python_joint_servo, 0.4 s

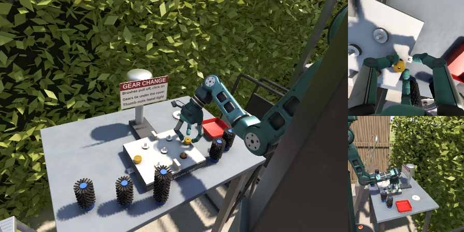R joints -47 12 96 40 -100 106, 281 323 62, 0 0 -100, 66 -75 0, 37, tips 0 -26 152, 22 13 152, -24 14 153. Torso joints 761. Base. Camera -390 205 624, 79 22 -57, 33 -94 10
arm.servo_j([-0.826, 0.205, 1.669, 0.706, -1.738, 1.843])
arm.gripper.move(0.037)
arm.move_thumb(0.000, -0.026, 0.152)
arm.move_index(0.022, 0.013, 0.152)
arm.move_middle(-0.024, 0.014, 0.153)
torso.move(0.761)
base.move(0.000, 0.000, 0.000)

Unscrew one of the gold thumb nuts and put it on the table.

arm.servo_j([-0.850, 0.168, 1.717, 0.703, -1.732, 1.867])
arm.gripper.move(0.036)
arm.move_thumb(0.000, -0.026, 0.153)
arm.move_index(0.023, 0.013, 0.152)
arm.move_middle(-0.023, 0.013, 0.153)
